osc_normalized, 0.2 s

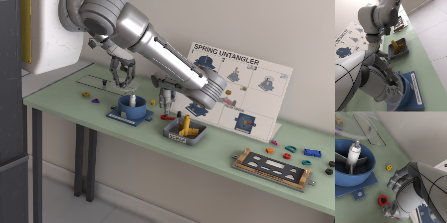R 625 -83 44, 0 0 -100, 69 72 0, 42, tips 14 22 134, 26 80 135, 7 80 135, -11 43 71. L 497 40 145, 0 0 -100, -50 87 0, 6, tips 16 -37 134, 26 -61 135, 6 -58 135, -11 -46 60. Base. Camera -844 -1128 930, 73 51 -45, 61 -78 11

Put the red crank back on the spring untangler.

[0.000, 0.000, 0.000, 0.000, 0.000, 0.000, 0.18, 0.000, 0.000, 0.000, 0.000, 0.000, 0.000, 0.000, 0.000, 0.000, 0.000, 0.000, 0.000, 0.081, -0.132, -0.030, -0.003, -0.003, 0.146, 1.00, 0.000, 0.000, 0.000, 0.000, 0.000, 0.000, 0.000, 0.000, 0.000, 0.000, 0.000, 0.000, 0.000, 0.000, 0.000]
